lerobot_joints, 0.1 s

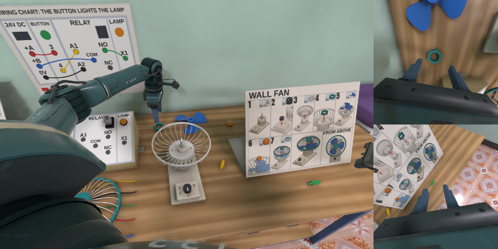R joints 79 47 -77 118 -130 85 70, 519 -171 218, 61 -1 -79, -1 -100 0, 36. L joints 62 57 -59 63 -106 89 -55, 516 486 85, -1 0 -100, -84 -54 1, 66. Torso joints 409. Base. Head 34 41. Camera 99 48 545, 62 43 -66, 57 -82 0
{"right_j1.pos": 78.9, "right_j2.pos": 46.9, "right_j3.pos": -77.4, "right_j4.pos": 118.4, "right_j5.pos": -130.3, "right_j6.pos": 84.7, "right_j7.pos": 70.3, "right_grip.pos": 33, "left_j1.pos": 61.5, "left_j2.pos": 56.9, "left_j3.pos": -59.2, "left_j4.pos": 63.1, "left_j5.pos": -106.1, "left_j6.pos": 89.1, "left_j7.pos": -54.9, "left_grip.pos": 60, "t1.pos": 409.0, "forward.pos": 0.0, "left.pos": 0.0, "turn_left.pos": 0.0, "pan.pos": 34.4, "tilt.pos": 41.3}

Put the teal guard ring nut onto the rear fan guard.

{"right_j1.pos": 78.9, "right_j2.pos": 46.9, "right_j3.pos": -77.4, "right_j4.pos": 118.4, "right_j5.pos": -130.3, "right_j6.pos": 84.7, "right_j7.pos": 70.4, "right_grip.pos": 33, "left_j1.pos": 62.0, "left_j2.pos": 55.4, "left_j3.pos": -59.8, "left_j4.pos": 60.9, "left_j5.pos": -106.6, "left_j6.pos": 89.2, "left_j7.pos": -57.6, "left_grip.pos": 60, "t1.pos": 409.0, "forward.pos": 0.2, "left.pos": -0.1, "turn_left.pos": 0.0, "pan.pos": 34.4, "tilt.pos": 41.3}
